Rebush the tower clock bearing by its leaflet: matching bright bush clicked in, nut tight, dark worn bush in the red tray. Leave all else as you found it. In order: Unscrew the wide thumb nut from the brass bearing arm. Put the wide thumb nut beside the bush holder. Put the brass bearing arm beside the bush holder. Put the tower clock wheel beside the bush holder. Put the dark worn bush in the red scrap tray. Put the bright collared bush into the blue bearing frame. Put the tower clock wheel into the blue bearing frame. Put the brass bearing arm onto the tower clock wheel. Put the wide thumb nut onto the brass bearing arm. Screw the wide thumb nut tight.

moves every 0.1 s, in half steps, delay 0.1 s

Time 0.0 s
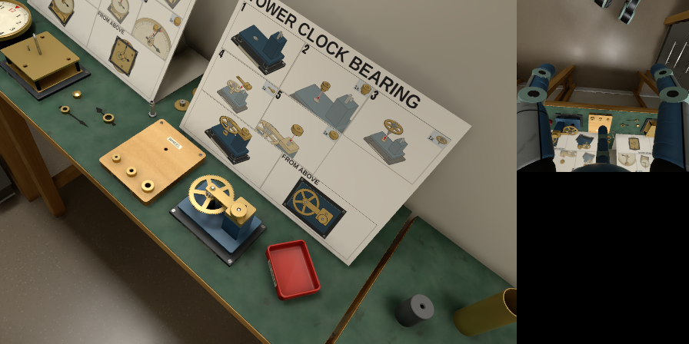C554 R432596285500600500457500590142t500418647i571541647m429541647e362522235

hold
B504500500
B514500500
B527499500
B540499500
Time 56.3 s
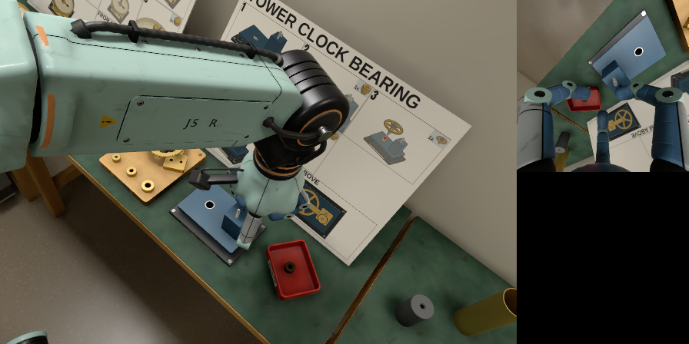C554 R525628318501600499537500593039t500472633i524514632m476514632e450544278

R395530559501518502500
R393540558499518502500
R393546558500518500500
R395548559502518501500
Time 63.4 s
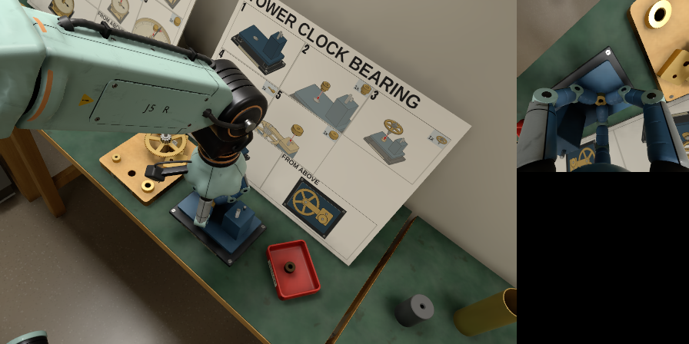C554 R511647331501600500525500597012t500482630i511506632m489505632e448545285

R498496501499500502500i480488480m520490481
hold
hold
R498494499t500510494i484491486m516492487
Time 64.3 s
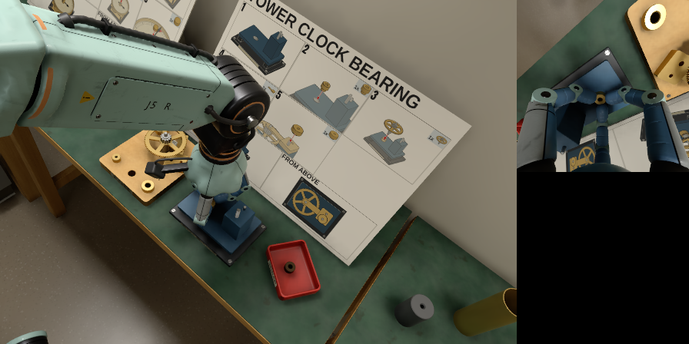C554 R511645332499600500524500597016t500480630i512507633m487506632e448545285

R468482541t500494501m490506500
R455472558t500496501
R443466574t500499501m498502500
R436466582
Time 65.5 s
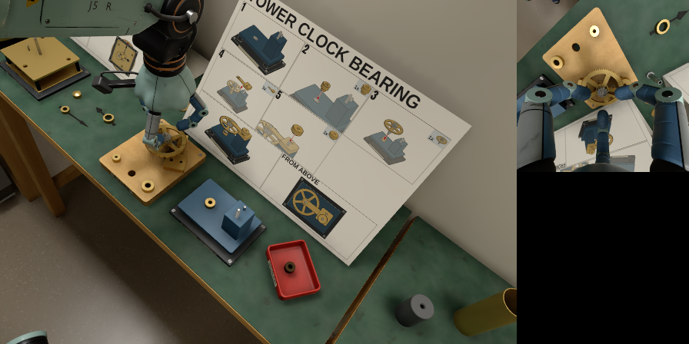C554 R489636360500600500525501597038t500473632i524513633m477513632e439545295

hold
R502510501t500505500i496498500m504498500
R502518501502500499500
R502524501i496498500m504498500
R502526499t500503500i496497500m504497500
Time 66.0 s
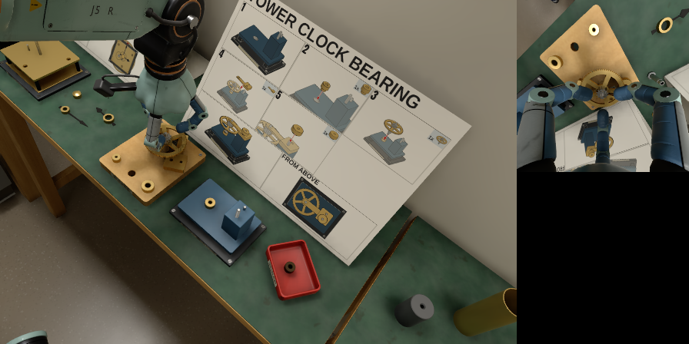C554 R489638360500600500525500597032t500477632i521512633m479512632e439545295

R500522500i496497500m504497500
R500514500t500503500i496498500m504497500
Rt500503500i495498500m504498500
R500502500t500504500i495498500m504498500
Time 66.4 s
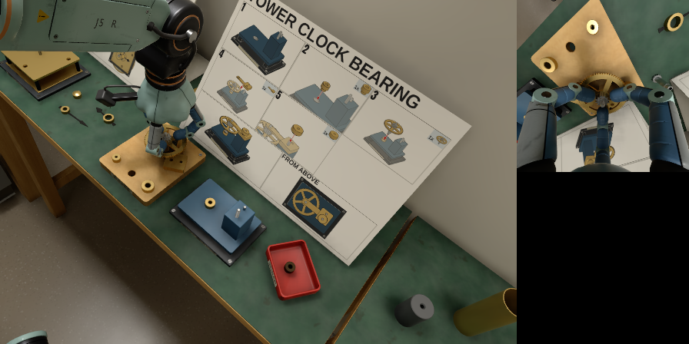C554 R489643360500600501525499597023t500480632i517509633m483509633e440546296

Rt500504500i496497500m504498500
Rt500504500i496497500m504498500
Rt500504500i495497500m504498500
Rt500499500i499499499m501500500
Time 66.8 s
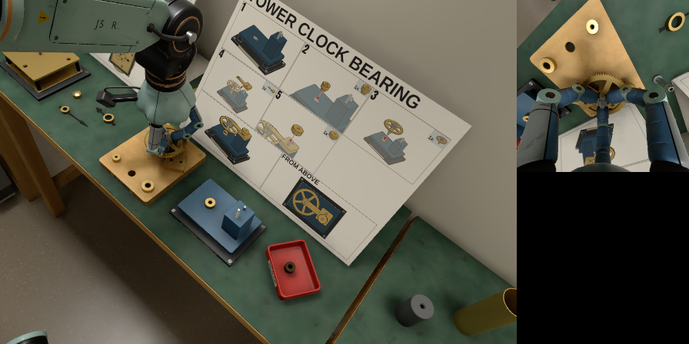C554 R489643360500600501525499597013t500484633i512507633m488507633e440546296

Rt500503497i495497495m505497496
Rt500506495i490494492m510494492
Rt500509494i488493490m512493490
hold
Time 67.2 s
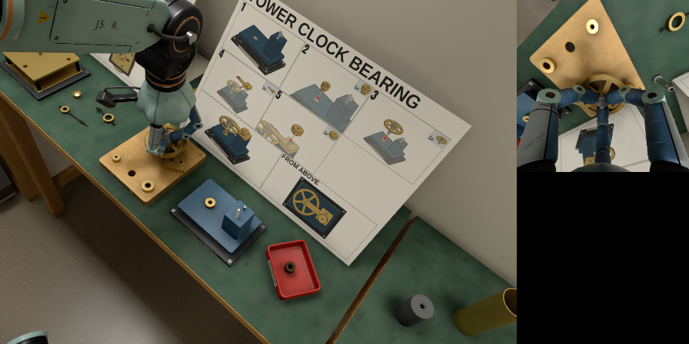C554 R489643360500600501525499597011t500485632i511506632m489506632e440546296

Rt500505497i492496495m507496495
hold
hold
R500496500
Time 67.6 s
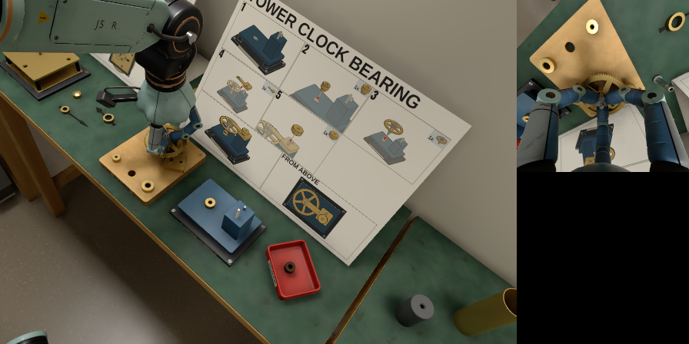C554 R489643360500600501525499597010t500485632i511506632m489506632e440546296

R500490500
R500474500
R501462498
R507464489
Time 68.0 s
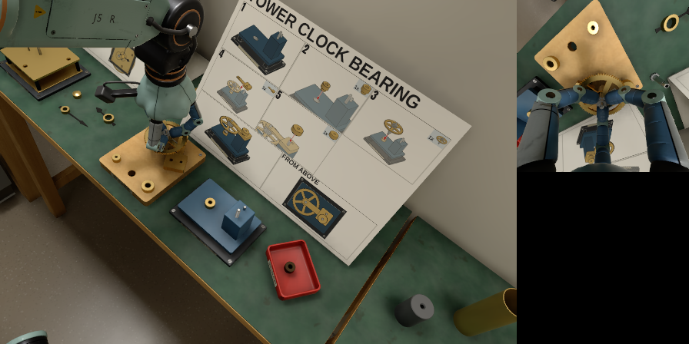C554 R489639360500600501525499597010t500485632i511506632m489506632e440546295

R516472477t500506497i491495494m508495494
R532480459t500507496i490494493m510494493
R545488442t500508495i489493492m511494492
R558494424
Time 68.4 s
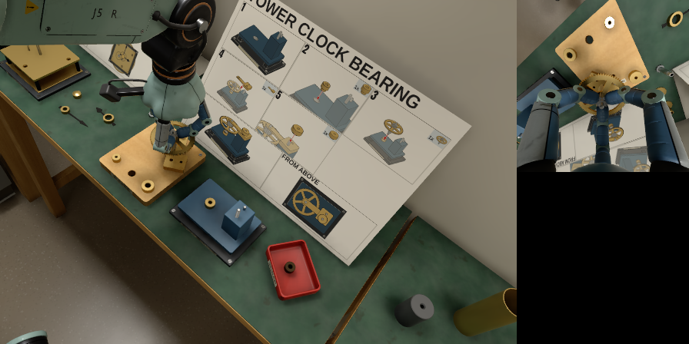C554 R494634353500600501525499597010t500485632i511506632m489506632e439543292

R563496420
R560498423
R551500433
R535502454
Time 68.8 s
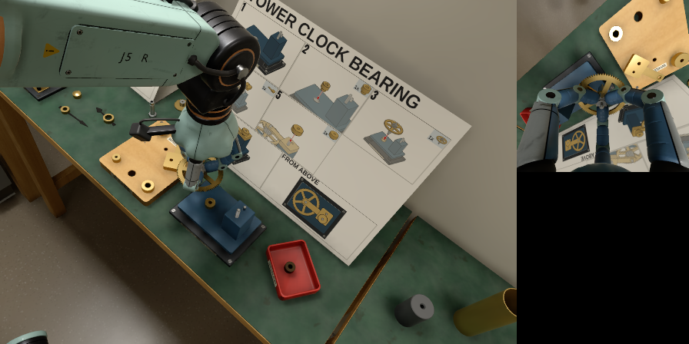C554 R507633337500600501524499597010t500485632i511506632m489506632e443542285

R522502473
R510502486
R503500497498500499500
R500500500
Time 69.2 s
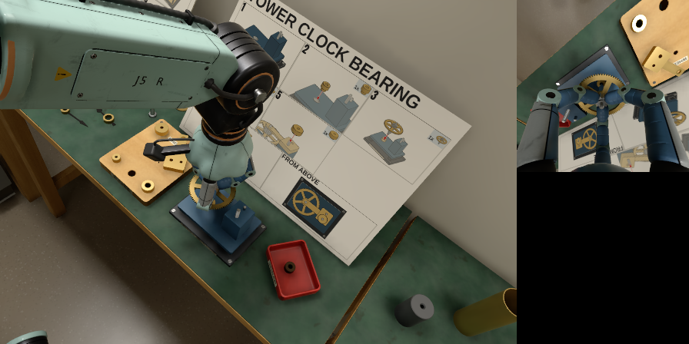C554 R512634331500600501524499597010t500485632i511506632m489506632e445542282

hold
hold
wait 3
R498500499
R498502499
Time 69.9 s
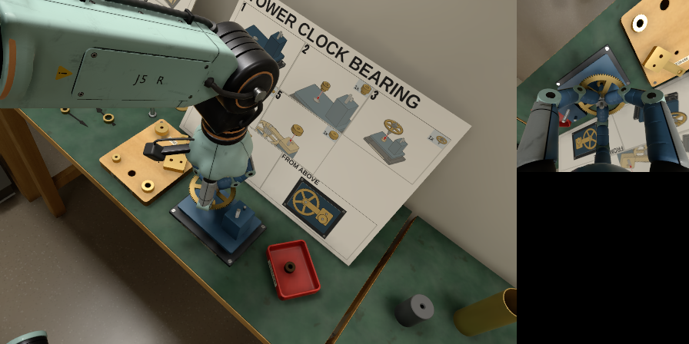C554 R511634331500600500525500597010t500485632i511506632m489506632e445542282

R500504500
R500506500
R500508500
R500508500
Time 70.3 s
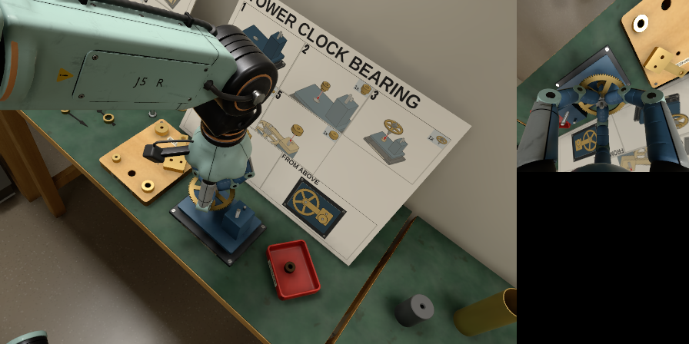C554 R511635331500600500525500597010t500485632i511506632m489506632e445542282

R500508500
R500508500
R500508500
R500506500
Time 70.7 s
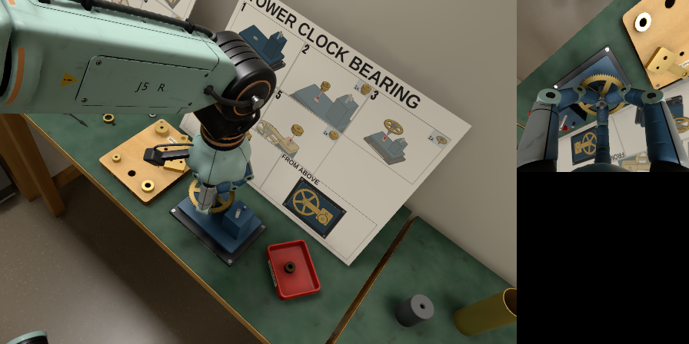C554 R511637331500600500525500597010t500485632i511506632m489506632e446542283

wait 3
Rt500504498i494496496m506496496
Rt500500499i499500500m501500500
R498498499t500498500i502501500m498501500
R498496499t500496500i504502500m496502500
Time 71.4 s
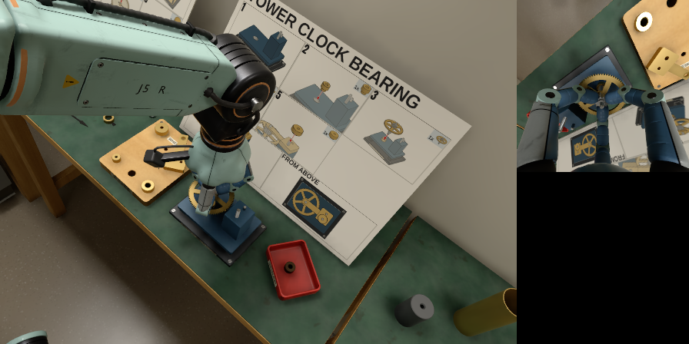C554 R511638331500600500525500597012t500484632i511506633m489506633e446543283

R500492500t500489501i510506499m490506499
R500488500500502500500t500482503i518510501m482511501
R497488503500512500500t500487502i514509502m486509502
R493488511500524500500i509505502m491505502
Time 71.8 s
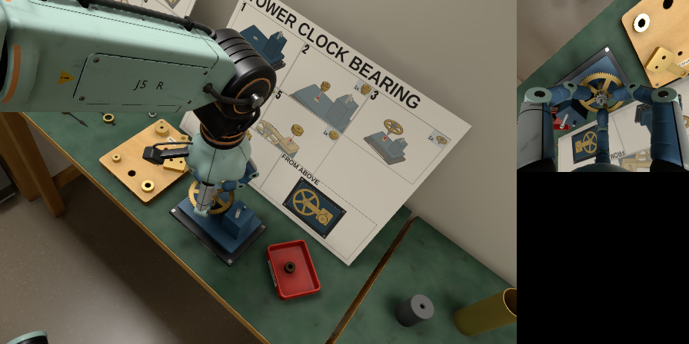C554 R511636331500600500526500596041t500470634i524513633m476514633e446542283

R487488519500548500500i503502501
R478490527500572500500
R474494534500588500500
R471498540500600500500
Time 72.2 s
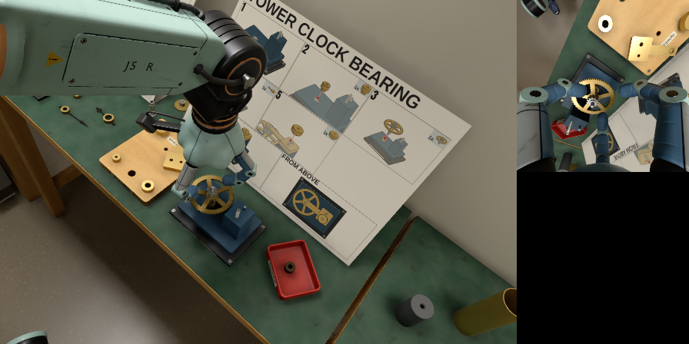C554 R507633336500600500564500577051t500466634i529517634m471516634e444541283

R471502540500606500500
R468508541502608501500
R469516539502606501500
R469522539501608502500
